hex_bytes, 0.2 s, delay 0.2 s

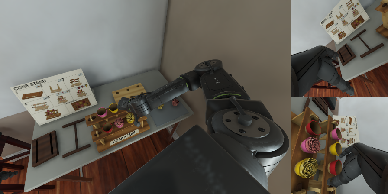R -106 529 342, 4 88 47, -98 -6 19, 43, tips 13 1 105, 13 78 106, 5 36 62, -8 34 55, -18 33 50. L -471 512 -6, 0 100 0, 57 0 -82, 81, tips 13 10 103, 18 -89 104, 3 -89 105, -11 -90 102, -24 -88 86. Base. Head -34 52. Camera 774, 0 78 62, 100 0 0

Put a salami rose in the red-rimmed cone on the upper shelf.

6616E094587F8A494A763800800800800800800800800800800800800800800800800800800800800800000800800800800800800800800800800800800800800800800800800800800
